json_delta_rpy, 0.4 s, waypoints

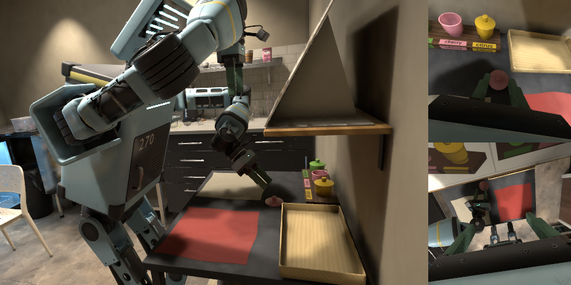R 426 -71 398, 0 0 -100, 0 -100 0, 110. L 489 27 75, 70 -15 -70, -21 -98 1, 40. Base. Camera 565 -802 438, -28 93 -24, 96 26 -9

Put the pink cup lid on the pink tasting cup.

{"right": {"position": {"x": 0.1, "y": 0.3, "z": -0.5}}, "left": {"position": {"x": 25.0, "y": -9.5, "z": -43.3}, "rotation": {"roll": 0.0, "pitch": 0.0, "yaw": -0.2}}, "base": {"forward": 0.0, "left": -0.1, "turn_left": 0.0}}
